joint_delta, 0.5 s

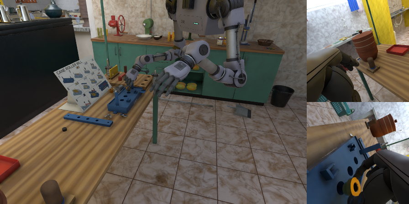R joints -23 9 114 31 -45 -66, 380 -268 81, 41 -20 -89, 61 79 11, 19, tips 14 23 124, 22 69 125, 5 45 62, -12 43 56, -28 40 51. L joints -9 17 135 0 -71 40, 458 327 324, 39 -15 -91, -86 -41 -30, 96, tips 15 12 123, 26 -105 124, 5 -106 125, -16 -106 122, -40 -102 103. Torso joints 562. Base. Camera 821 917 645, -42 -77 -48, -88 48 1

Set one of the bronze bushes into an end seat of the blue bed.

R503496488508502494485t505528491i498473490m500500500r500500500l500500500 Lt500500500m500500500 B500500500
